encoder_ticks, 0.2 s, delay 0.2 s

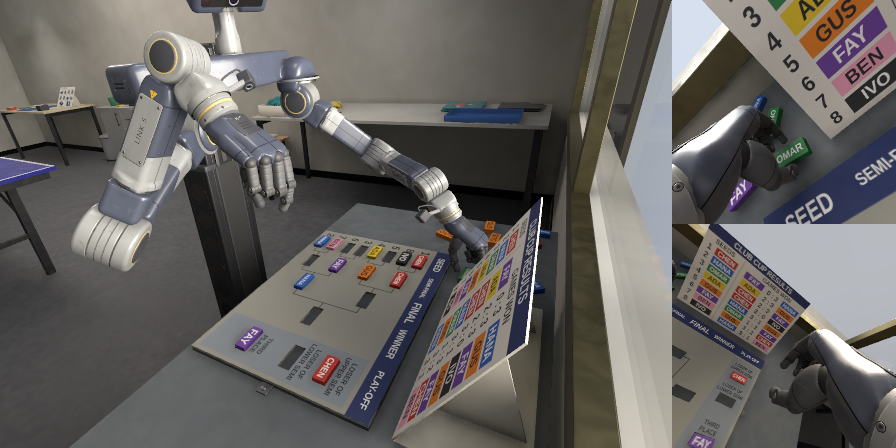R joints 71 71 -35 114 71 -114 21, 400 -351 334, 0 0 -100, 100 -1 0, 17, tips 15 24 124, 15 69 125, 7 43 74, -10 40 66, -22 39 60. L joints 18 53 -70 64 26 -58 40, 632 68 10, 0 0 -100, -99 12 0, 19, tips 15 -23 124, 15 -72 125, 6 -43 74, -10 -41 66, -22 -39 60. Torso joints 556. Base. Camera 756 -749 546, -47 77 -44, 87 49 -7
2851,2861,1650,3349,2850,753,2284,17,15,24,124,15,69,125,7,43,74,-10,40,66,-22,39,60,2254,2647,1247,2771,2344,1391,2499,19,15,-23,124,15,-72,125,6,-43,74,-10,-41,66,-22,-39,60,556,0,0,2048

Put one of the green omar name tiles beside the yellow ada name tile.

2851,2861,1651,3349,2850,752,2284,17,15,25,124,16,68,125,7,44,74,-10,40,66,-21,40,59,2251,2642,1246,2763,2339,1402,2500,11,15,-28,124,15,-65,126,6,-44,74,-10,-40,66,-21,-39,59,556,0,0,2048
